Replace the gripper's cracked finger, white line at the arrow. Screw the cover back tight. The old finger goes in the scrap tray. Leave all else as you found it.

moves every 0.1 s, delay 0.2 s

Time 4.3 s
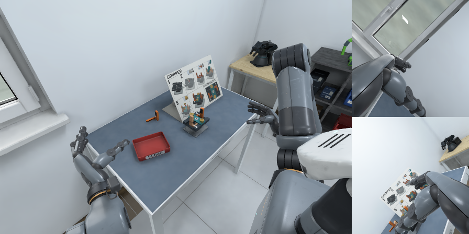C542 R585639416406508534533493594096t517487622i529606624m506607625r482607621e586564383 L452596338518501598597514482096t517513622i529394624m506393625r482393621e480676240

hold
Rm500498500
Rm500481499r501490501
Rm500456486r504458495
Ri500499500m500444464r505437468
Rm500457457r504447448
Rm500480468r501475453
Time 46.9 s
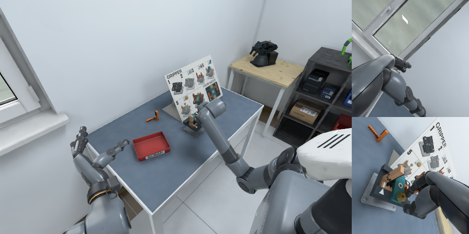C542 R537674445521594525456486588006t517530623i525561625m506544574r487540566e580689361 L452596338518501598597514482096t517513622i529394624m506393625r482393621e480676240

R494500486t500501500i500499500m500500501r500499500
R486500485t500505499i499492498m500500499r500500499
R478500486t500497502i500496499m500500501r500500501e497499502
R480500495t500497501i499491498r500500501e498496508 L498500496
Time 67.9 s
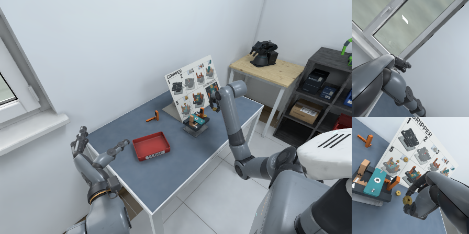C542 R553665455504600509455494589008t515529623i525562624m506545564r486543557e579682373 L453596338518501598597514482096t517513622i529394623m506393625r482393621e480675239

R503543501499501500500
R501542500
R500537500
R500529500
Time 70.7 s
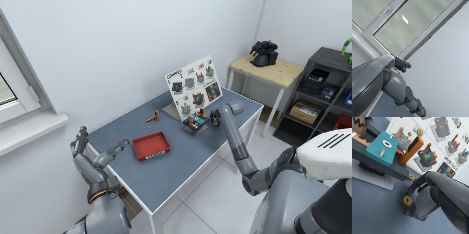C542 R557693457503600508456495590014t516525623i525566625m506545564r486543557e586691359 L452596338518501598597514482096t517513622i529394623m506393625r482393621e480675239

R500493500i500502500m500500506r500499505
Rm500500505r500500504
R500498500
Rm500500502r500500502
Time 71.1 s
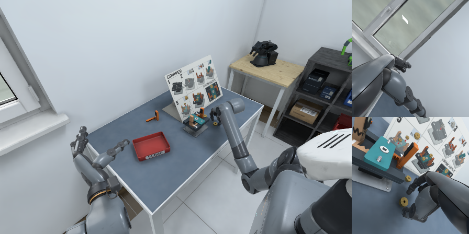C542 R557690457503600508456494590021t516521623i526571625m506544572r487540564e586690360 L452596338518501598597514482096t517513622i529394623m506393625r482393621e480675239

hold
R500498500t500497500i500504500
R500490500t501491500i501509500
R500479500500499499500t500486500i501514500
R500465500501499498500t500483500i501517500
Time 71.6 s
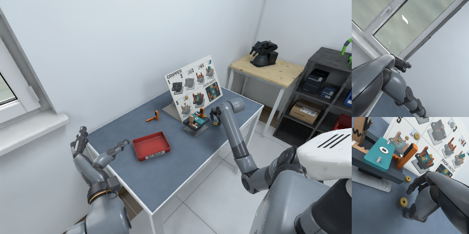C542 R557689457503600508456495590022t516520623i526572625m506544574r487540566e585690361 L452596338518501598597514482096t517513622i529394623m506393625r482393621e480675239

R499456499501498498500t500482500i502518500
R497452498501497497500t500482499i501517500
R492453498502497497500t500485499i501514499
R480461495504496495500
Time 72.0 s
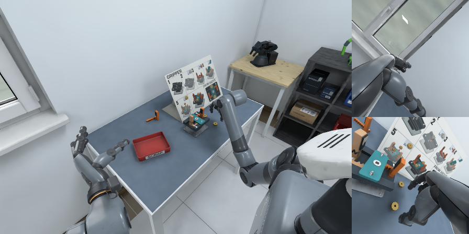C542 R557676457505599509455494589049t517502623i528592625m506544574r487540567e584686368 L452596338518501598597514482096t517513622i529394623m506393625r482393621e480675239

R467471492505494492500
R458484490505492491500
R454495489505492491500
R455506489505492492500
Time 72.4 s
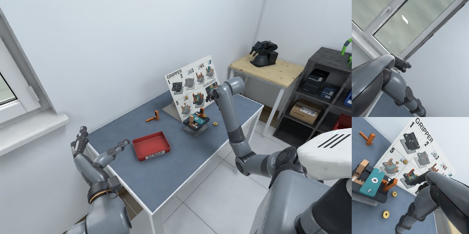C542 R549658455513598515448494585071t516487622i529605624m506544574r487540567e580679377 L453596338518501598597514482096t517513622i529394623m506393625r482393621e480675239

R459514490505492492500
R474526493504494494500
R490535497503497497500
R498530499
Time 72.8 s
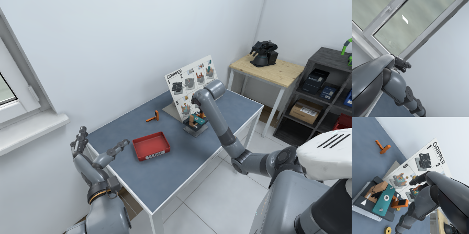C542 R530659451523594525437495578071t516487622i529605624m506544574r487540567e576678377 L452596338518501598597514482096t517513622i529394623m506393625r482393621e480675239

R501518500500499500500
R500508500500499500500
hold
hold
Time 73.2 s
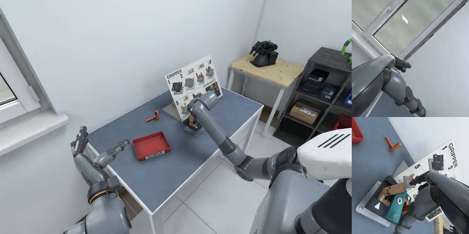C542 R527671450525593528435495576071t516487622i529605624m506544574r487540567e580683372 L453596338518501598597514482096t517513622i529394623m506393625r482393621e480675239

hold
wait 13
R500502500
R500504500
R500505500
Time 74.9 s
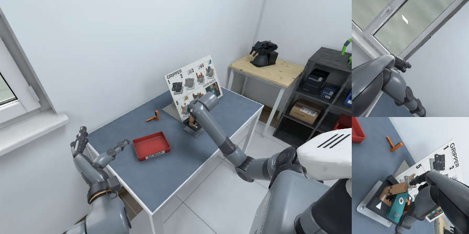C542 R527672450525593528435495575071t516487622i529605624m506544574r487540567e580683371 L452596338518501598597514482096t517513622i529394623m506393625r482393621e480675239

R500505500
R500505500
R500506500
R501506500
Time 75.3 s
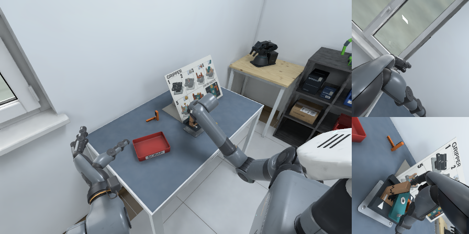C542 R527674450525593528435495575071t516487622i529605624m506544574r487540567e581684370 L452596338518501598597514482096t517513622i529394623m506393625r482393621e480675239

R501505500
R500504500
R500503500
hold
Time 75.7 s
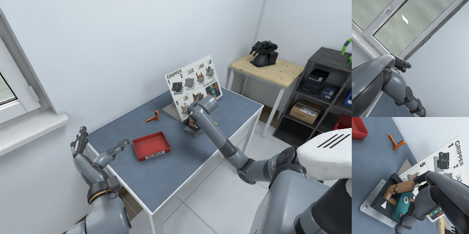C542 R527676450525593528435495575071t516487622i529605624m506544574r487540567e582685369 L452596338518501598597514482096t517513622i529394623m506393625r482393621e480675239

hold
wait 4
Rt500507502i499492501
Rt500508502i499491501
Ri499492501
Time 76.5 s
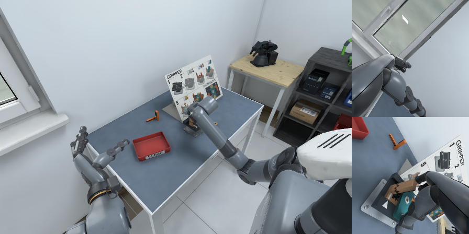C542 R527677450525593528435495575071t516487622i529605624m506544574r487540567e582685369 L452596338518501598597514482096t517513622i529394623m506393625r482393621e480675239

Rt501501501i500498501
Rt501504502i500494502r500500499
Rt500508502i499489502m500500497r500500497
Rt500510503i499487502
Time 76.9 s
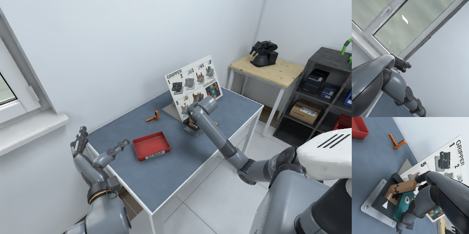C542 R527677450525593528435495575063t517492623i528600625m506544574r487540567e582685369 L452596338518501598597514482096t517513622i529394623m506393625r482393621e480675239

Rm500500497r500500497
Rm500500497r500500497
R500500499m500500497r500500497
Rm500500497r500500497
Rm500500497r500500497
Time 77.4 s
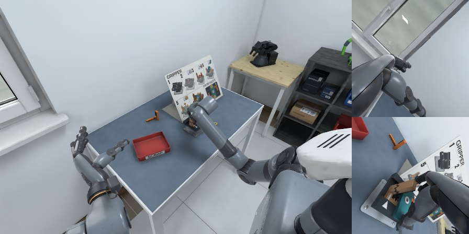C542 R527677450525593528435495575062t516493624i528598625m506544571r487540563e582685369 L452596338518501598597514482096t517513622i529394623m506393625r482393621e480675239

hold
R500498500m500500497r500501498
R500497500
R501494500
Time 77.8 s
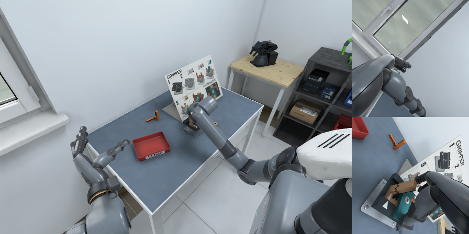C542 R527677450525593528435495575062t516493624i528598625m506544567r487540559e582685369 L452596338518501598597514482096t517513622i529394623m506393625r482393621e480675239

R501492500t502510502m500501498r500501499
R500490499
R500485499
R499471498
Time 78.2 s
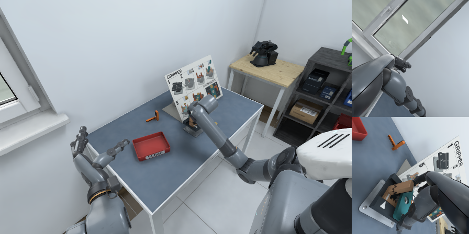C542 R527675450525593528435495575062t516493623i528598625m506544565r487542558e581685370 L452596338518501598597514482096t517513622i529394623m506393625r482393621e480675239

R495458495
R484466484500499500500
R472481472
R465494465
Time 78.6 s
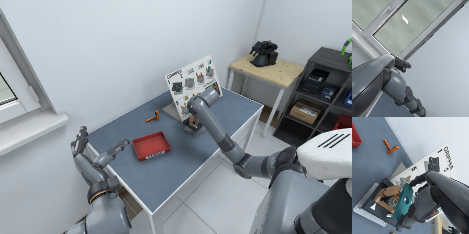C542 R526663449525593528434495575062t517492623i528598625m506545564r487542557e577680375 L453596338518501598597514482096t517513622i529394623m506393625r482393621e480675239

R464502465
R469515469500499500500
R475527475
R485538485
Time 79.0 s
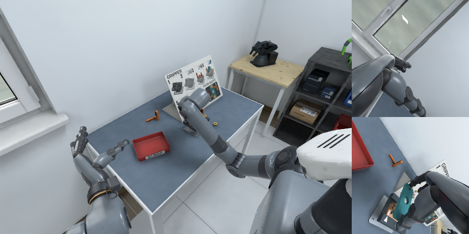C542 R512659435525592529434495575062t517492623i528598625m506545564r487542557e568679373 L452596338518501598597514482096t517513622i529394623m506393625r482393621e480675239

R494543494
R499546498
R500544499
R500539500
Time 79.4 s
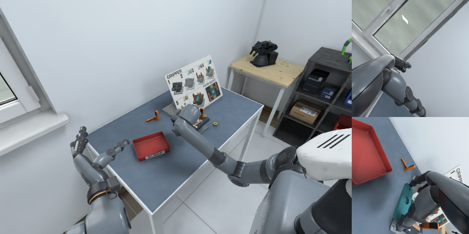C542 R505674428525592529433495574062t517492623i528598625m506545564r487542557e571685365 L452596338518501598597514482096t517513622i529394623m506393625r482393621e480675239

R500532500500499500500
R500519500
R501508500
hold
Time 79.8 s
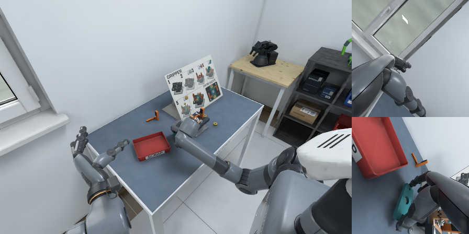C542 R505691427525593529433495574062t517492623i528598625m506545564r487542557e578689359 L452596338518501598597514482096t517513622i529394623m506393625r482393621e480675239

hold
hold
Rt500510502r500501499
hold
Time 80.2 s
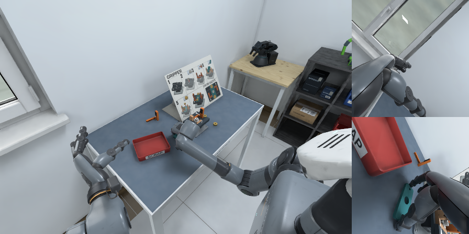C542 R505693427524593529433495574062t517492623i528598625m506545564r487542557e580690358 L452596338518501598597514482096t517513622i529394623m506393625r482393621e480675239

R500502500
R500504500
R500505500
R500500500
hold
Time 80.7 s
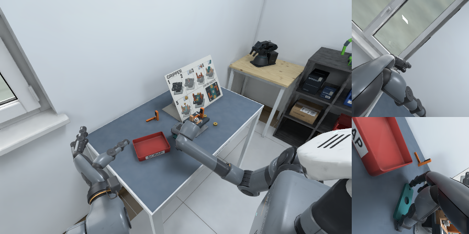C542 R505694427524593529433494574062t516493623i528598625m506545564r486543556e580690358 L452596338518501598597514482096t517513622i529394623m506393625r482393621e480675239

hold
hold
hold
hold
Rt501507502i499492501
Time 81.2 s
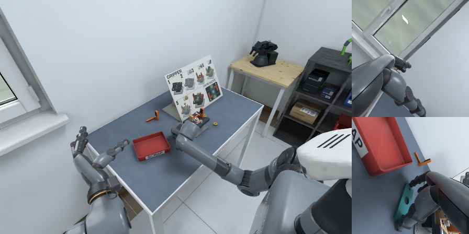C542 R505694427524593529433494574062t516492623i528597625m506545564r486543556e580690358 L452596338518501598597514482096t517513622i529394623m506393625r482393621e480675239

Rt500502500i500498500
Rt500499500i500501500
Ri500502500
R500499500t500499500i500502501
R500497500t500498499i500502500
R500493500t501496499i501505499m500499502r500499502
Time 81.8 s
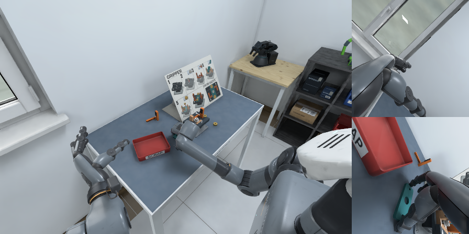C542 R505694427524593529433495574065t516491623i528600625m506545564r486543556e580690358 L452596338518501598597514482096t517513622i529394623m506393625r482393621e480675239

R500490500m500499506r500498506
R500490500m500500506r500497506
R500493500m500500506r500498507
R500496500m500500505r500499505
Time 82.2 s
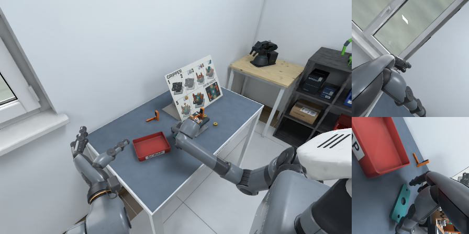C542 R505691427524593529433494574071t516487622i529604624m506544567r487541560e579690359 L452596338518501598597514482096t517513622i529394623m506393625r482393621e480675239

Rm500499505
hold
Rr500500501
R500499500t501503501i500498501
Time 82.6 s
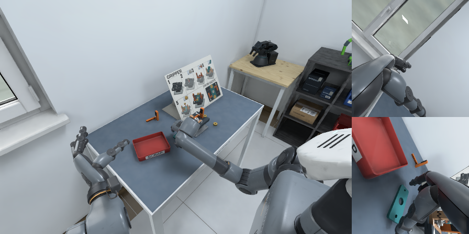C542 R505689427524593529433495574071t516486622i529605624m506544574r487540566e578689359 L452596338518501598597514482096t517513622i529394623m506393625r482393621e480675239

R500491500499501500500t500508502i499492501
R500480500499501501500t500511502i499489501
R500468500499502502500t500511501i499488500
R501459500499502502500t500512500i499489500
R502455501499502502500t500510500i499489500
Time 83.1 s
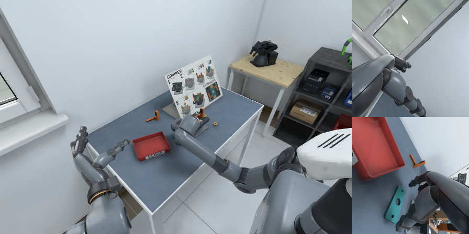C542 R505685428524593528433495574060t517494623i528597625m506543575r487540567e576688361 L452596338518501598597514482096t517513622i529394623m506393625r482393621e480675239

R504456504499503503500t500511500i499488500
R513466512497506505500t500512500i499489500
R522478521495509508500t500511500i499489500
R527489526495510510500t500509500i500495500
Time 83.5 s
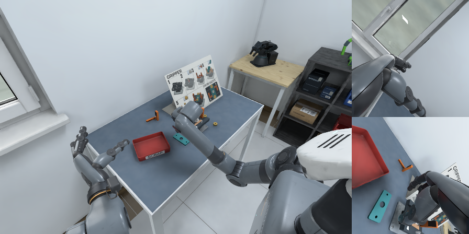C542 R506666428521594526436493577040t517507624i527583625m506543575r487540567e567683366 L452596338518501598597514482096t517513622i529394623m506393625r482393621e480675239

R528496526496509509500t500498500
R522499519497507506500t500502500i499494499m500500499r500500499
R512500511498505504500t500501500i500498500m500501500r500501500
R505500505t500505500
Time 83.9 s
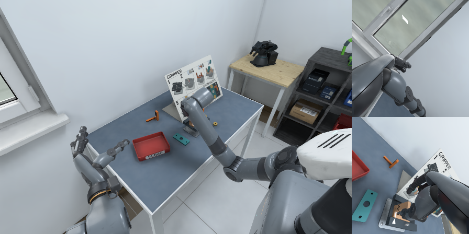C542 R516661439512598516448492585025t517517624i526574625m506543575r487540567e566680370 L452596338518501598597514482096t517513622i529394624m506393625r482393621e480675239

Ri500499500
Ri500501500
Rr500499500
hold
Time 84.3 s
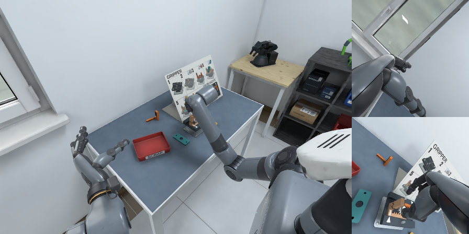C542 R519661442509599514452492588021t517520624i526570625m506544575r487541566e567680370 L452596338518501598597514482096t517513622i529394623m506393625r482393621e480675239

R499502500
R499504500500499501500
R500505500
R500505500
R500505500
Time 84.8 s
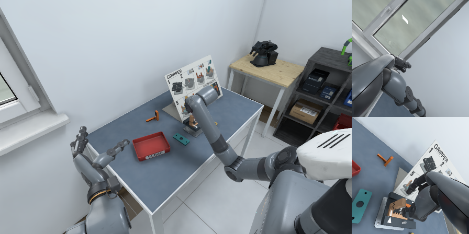C542 R519662442508599514452491587021t517520624i526572625m506544575r487540566e567681370 L452596338518501598597514482096t517513622i529394623m506393625r482393621e480675239

R500505500
R500505500
R500505500
R500504500
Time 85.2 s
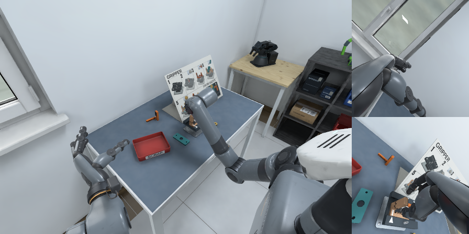C542 R519664442508599514452491587021t517520624i526572625m506544575r487540566e568682369 L452596338518501598597514482096t517513622i529394623m506393625r482393621e480675239

R500504500
R500505500
R500505500
R500504500
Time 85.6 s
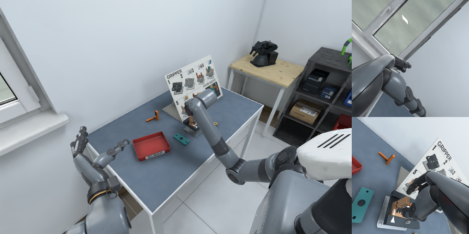C542 R519666442508599514452491587021t517520624i526572625m506544575r487540566e569683368 L452596338518501598597514482096t517513622i529394623m506393625r482393621e480675239

R500503500
hold
hold
hold
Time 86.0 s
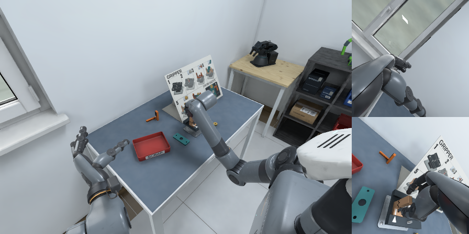C542 R519668442508599514452491587021t517520624i526572625m506544575r487540566e570683367 L452596338518501598597514482096t517513622i529394623m506393625r482393621e480675239

Rt500506500i500495500
hold
Rt500506500i500495500
Rt500505500i500495500
Rt500505500i500495500
Rt500505500i500495500
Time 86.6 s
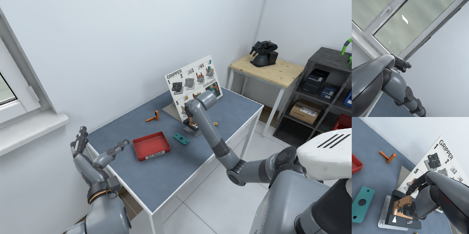C542 R519668442508599514452491587014t517526624i525567625m506544575r487540566e570683367 L452596338518501598597514482096t517513622i529394623m506393625r482393621e480675239

Rt500505500i500494500
Rt500503499i500497499
Rt501508497i500492497m500499498r500501499
Rt502514495i499487494m500500497r500500497
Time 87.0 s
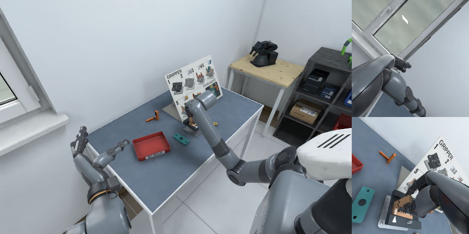C542 R519668442508599514452491587007t517530624i525563625m506544575r487540566e570683367 L452596338518501598597514482096t517513622i529394623m506393625r482393621e480675239

Rt502516495i499485494
Rm500500497r500500497
Ri499486495m500500497r500500497
Rm500500497r500500497
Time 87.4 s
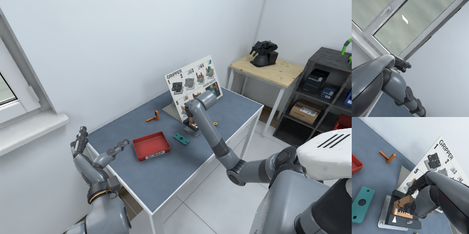C542 R519668442508599514452491587005t516531623i525561624m506544572r487540564e570683367 L452596338518501598597514482096t517513622i529394623m506393625r482393621e480675239

Rm500500497r500500497
hold
Rm500500497r500501497
R500498500
R500497500
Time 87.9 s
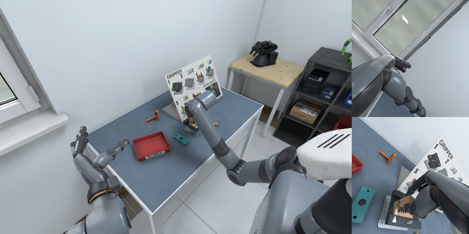C542 R519668442508599514452491587005t516531623i525561624m506544568r487540560e570683367 L452596338518501598597514482096t517513622i529394623m506393625r482393621e480675239

R501495500t504515496m500500497r500501499
R500492499
R499484499
R495478497m500501499r500501499
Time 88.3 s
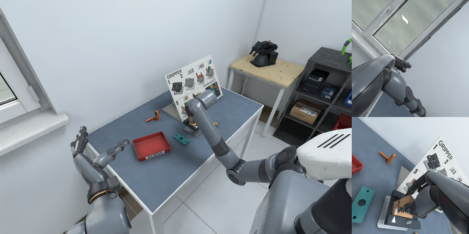C542 R519667442508599514452491587005t516531623i525561624m506544565r487541558e569683367 L452596338518501598597514482096t517513622i529394623m506393625r482393621e480675239

R480484490
R464493482
R456498478
R455499477
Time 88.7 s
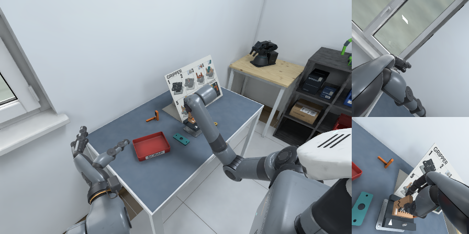C542 R515659440508599514452491587005t516532623i525561624m506545563r486543557e565679370 L453596338518501598597514482096t517513622i529394623m506393625r482393621e480675239

R455499477e485491500
R456500477e489490505
R457500478e484489500
R455500477e482487500
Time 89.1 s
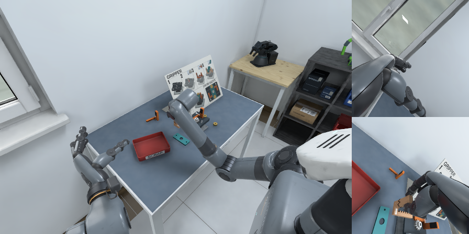C542 R496659430508599514452491587005t516532623i525561624m506545563r486543556e556676368 L452596338518501598597514482096t517513622i529394623m506393625r482393621e480675239

R455500477e483485502
R456500477e483483504
R456500477e481481502
R458503479e483482502
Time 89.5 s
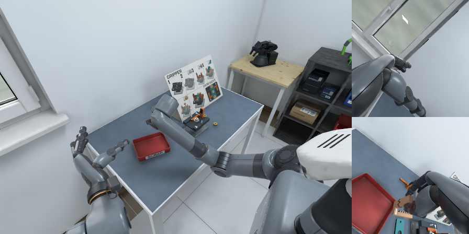C542 R476659419509599515452492587005t516532623i525561624m506545563r486543556e549670369 L452596338518501598597514482096t517513622i529394623m506393625r482393621e480675239

R469516484e493492502
R483529491e502504498
R493527497
R499517499
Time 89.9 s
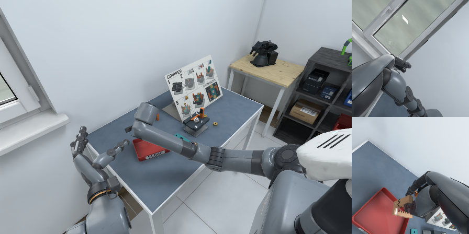C542 R459662410509598515452491587005t516532623i525561624m506545563r486543556e543664370 L452596338518501598597514482096t517513622i529394623m506393625r482393621e480675239

R501507500
R500503500
R500500500
hold
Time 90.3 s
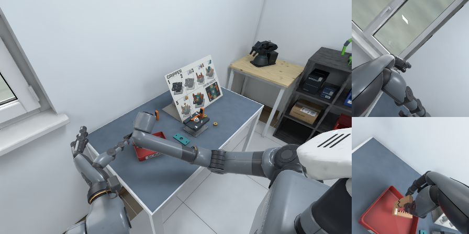C542 R458670409509599514452491587005t516532623i525561624m506545563r486543556e545666369 L452596338518501598597514482096t517513622i529394623m506393625r482393621e480675239

hold
hold
R500501500
R500503500
R500505500
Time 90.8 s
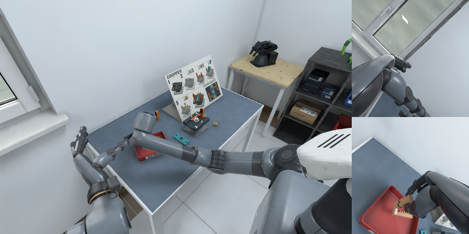C542 R457670409508599514452491587005t516532623i525561624m506545563r486543556e545667369 L452596338518501598597514482096t517513622i529394623m506393625r482393621e480675239

R500505500
R500505500
R501506500t505515496i499485495
R501506500
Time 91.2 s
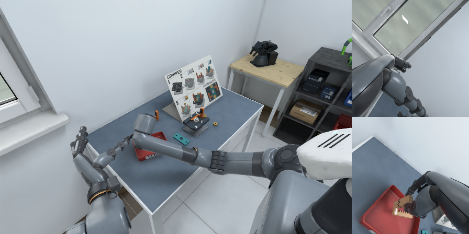C542 R457672409508599514451491587005t516532623i525561624m506545563r486543556e545667368 L452596338518501598597514482096t517513622i529394624m506393625r482393621e480675239

R500505500
R500505500
R500506500
R500506500
